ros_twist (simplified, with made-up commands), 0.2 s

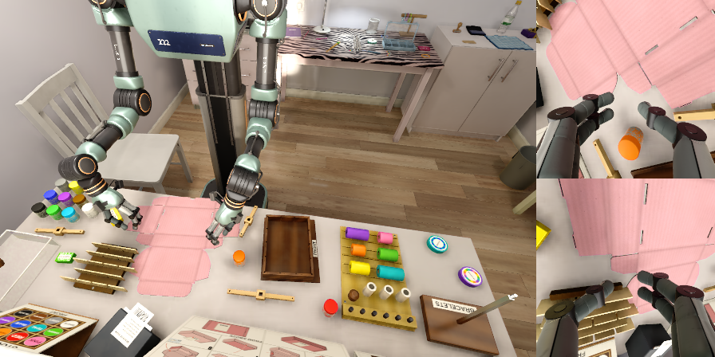R 524 -143 76, 16 36 -92, -17 93 34, 30, tips 0 -24 146, 12 23 147, -12 23 147. L 512 160 78, 23 -32 -92, -81 46 -36, 30, tips 0 24 146, 12 -23 147, -12 -23 147. Base. Camera 905 373 817, -66 -10 -74, -16 99 1

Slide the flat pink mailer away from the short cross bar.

right_twist: {linear: {x: -0.009, y: 0.006, z: -0.082}, angular: {x: 0.00, y: 0.00, z: 0.00}}
right_gripper: {position: 0.030}
right_thumb: {thumb_x: 0.000, thumb_y: 0.000, thumb_z: 0.000}
right_index: {index_x: 0.000, index_y: 0.000, index_z: 0.000}
right_middle: {middle_x: 0.000, middle_y: 0.000, middle_z: 0.000}
left_twist: {linear: {x: -0.010, y: 0.006, z: -0.082}, angular: {x: 0.00, y: 0.00, z: 0.00}}
left_gripper: {position: 0.030}
left_thumb: {thumb_x: 0.000, thumb_y: 0.000, thumb_z: 0.000}
left_index: {index_x: 0.000, index_y: 0.000, index_z: 0.000}
left_middle: {middle_x: 0.000, middle_y: 0.000, middle_z: 0.000}
cmd_vel: {linear: {x: 0.000, y: 0.000}, angular: {z: 0.00}}
